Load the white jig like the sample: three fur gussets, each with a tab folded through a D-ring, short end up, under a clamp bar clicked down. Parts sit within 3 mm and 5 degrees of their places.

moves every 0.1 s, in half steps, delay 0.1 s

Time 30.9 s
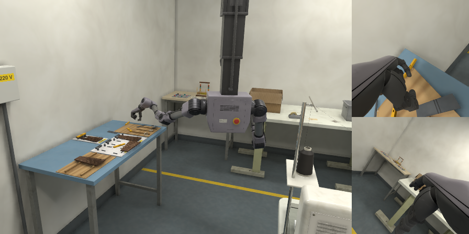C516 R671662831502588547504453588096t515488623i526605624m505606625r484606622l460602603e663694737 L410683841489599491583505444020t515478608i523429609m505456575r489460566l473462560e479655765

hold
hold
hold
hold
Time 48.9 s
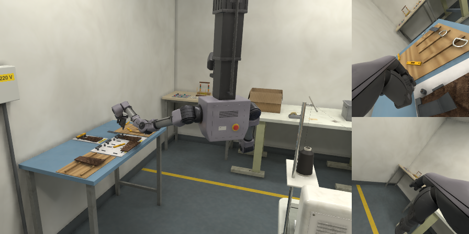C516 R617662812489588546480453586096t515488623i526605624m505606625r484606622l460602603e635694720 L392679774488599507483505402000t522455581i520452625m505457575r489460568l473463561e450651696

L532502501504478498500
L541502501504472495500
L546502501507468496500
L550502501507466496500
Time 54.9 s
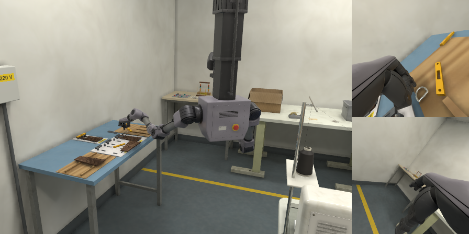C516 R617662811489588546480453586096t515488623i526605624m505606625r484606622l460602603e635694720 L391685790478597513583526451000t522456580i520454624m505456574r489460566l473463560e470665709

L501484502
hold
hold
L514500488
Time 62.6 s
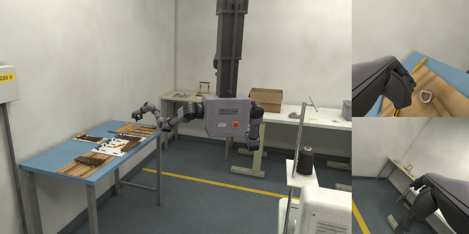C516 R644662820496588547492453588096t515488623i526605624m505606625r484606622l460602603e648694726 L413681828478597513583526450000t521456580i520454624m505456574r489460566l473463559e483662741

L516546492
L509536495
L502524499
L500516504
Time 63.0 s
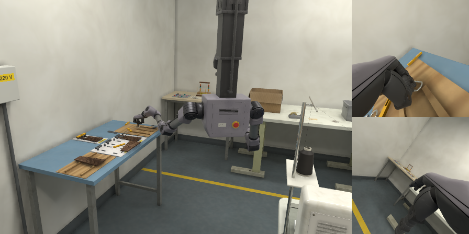C516 R644662820496588547492453588096t515488623i526605624m505606625r484606622l460602603e648694726 L416689826478597514583526451000t521456580i520454624m505456574r489460566l473463559e484668737

L501510511
L505504522
L506502533
L504498538
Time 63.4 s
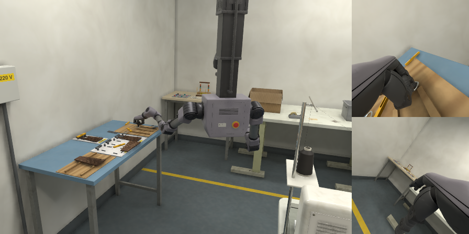C516 R644662820496588547492453588096t515488623i526605624m505606625r484606622l460602603e648694726 L416692829478597514583526451000t521456580i520454624m505456574r489460566l473463559e486667739

L503496537
L503490528
L502480517
L501466506
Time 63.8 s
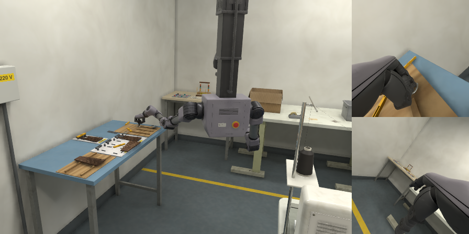C516 R644662820496588547492453588096t515488623i526605624m505606625r484606622l460602603e648694726 L417690837478597514583526451000t521456580i520454624m505456574r489460566l473463559e488659747

L501454502
L500456500
L498468501
L499486498
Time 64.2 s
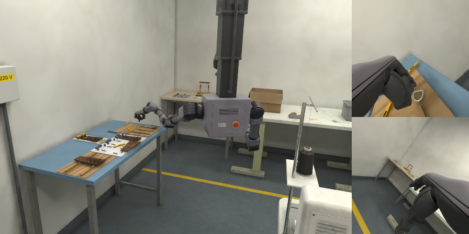C516 R644662820496588547492453588096t515488623i526605624m505606625r484606622l460602603e648694726 L418682837478597514583526451000t521456580i520454624m505456574r489460566l473463559e488657748

hold
hold
L500500500
L498500501
L490500494501506502500
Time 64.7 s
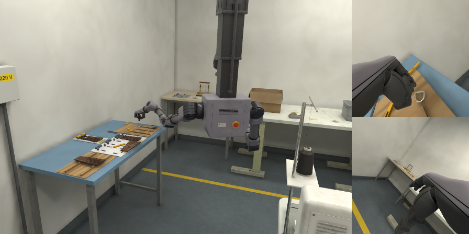C516 R644662820496588547492453588096t515488623i526605624m505606625r484606622l460602603e648694726 L417681837478597514583526451000t521456580i520454624m505456574r489460566l473463559e488656748

L479502486502512504500
L466504477504520507500
L454502472506526508500
L448502466509530509500
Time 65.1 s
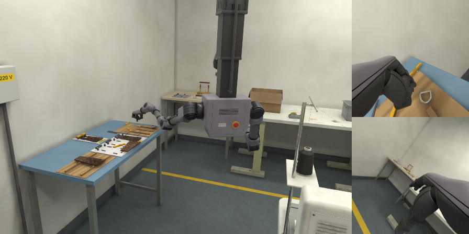C516 R644662820496588547492453588096t515488623i526605624m505606625r484606622l460602603e648694726 L412681834476595518576530442000t521456580i520454624m505456574r489460566l473463559e484660744

L445502463510532511500
L442504463510534511500
L440502464511534508500
L443502464511534508500
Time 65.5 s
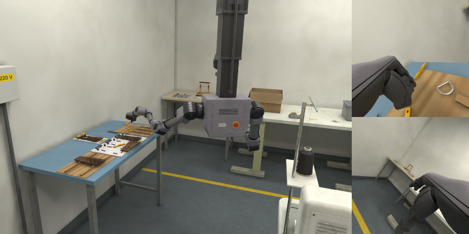C516 R644662820496588547492453588096t515488623i526605624m505606625r484606622l460602603e649694726 L400682826475592531557539428000t521456580i520454624m505456574r489460566l473463559e472664730

L447502467510532506500
L453502470509526504500
L463500477509520504500
L474502484507516501500
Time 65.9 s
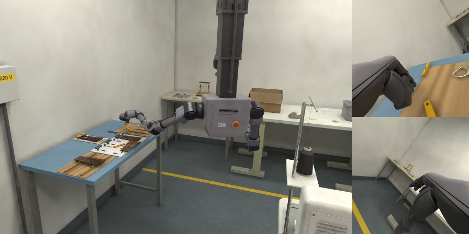C516 R644662820496588547492453588096t515488623i526605624m505606625r484606622l460602603e649694726 L389682820478588542539547421000t521456580i520454624m505456574r489460566l473463559e461660720

L483502489504510500500
L493500495503504501500
L499502498
hold
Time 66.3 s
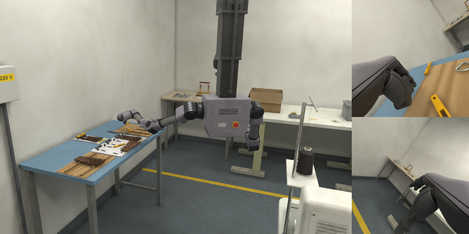C516 R644662820496588547492453588096t515488623i526605624m505606625r484606622l460602603e648694726 L386682818480587546533550420000t521456580i520454624m505456574r489460566l473463559e458657718

hold
B500500501
B505497511
B514492528
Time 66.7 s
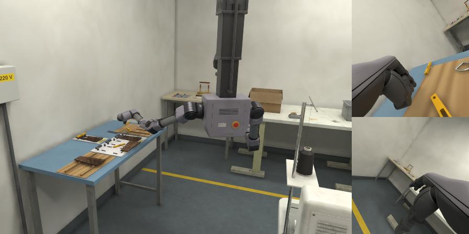C516 R644662820496588547492453588096t515488623i526605624m505606625r484606622l460602603e648694726 L385682818480587546533550420000t521456580i520454624m505456574r489460566l473463559e458657718

B522487545
B526485554
B526485553
B521488544
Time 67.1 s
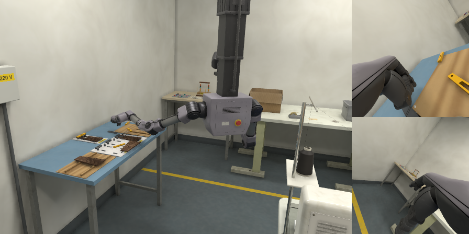C516 R628662838490588546480453586096t515488623i526605624m505606625r484606622l460602603e646694742 L372682800474587543544550426000t521456580i520454624m505456574r489460566l473463559e458657711

L499500498 B513493527
hold
hold
hold
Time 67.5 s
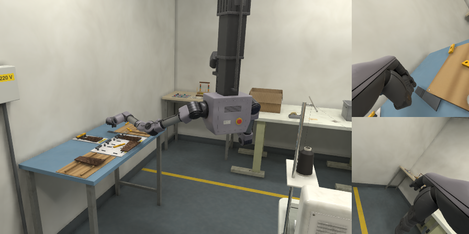C516 R619662845486588545474453584096t515488623i526605624m505606625r484606622l460602603e642694755 L366682791472587541549550429000t521456580i520454624m505456574r489460566l473463559e458657707

hold
hold
hold
hold
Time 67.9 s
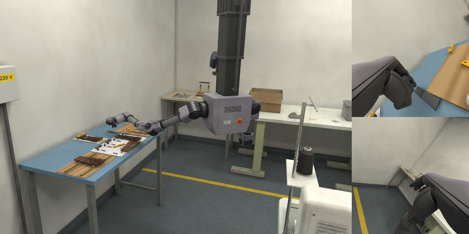C516 R619662845486588545474453584096t515488623i526605624m505606625r484606622l460602603e643694754 L367682791472587541549550429000t521456580i520454624m505456574r489460566l473463559e458657707

L502518499
L504536498
L504542498
L504540498
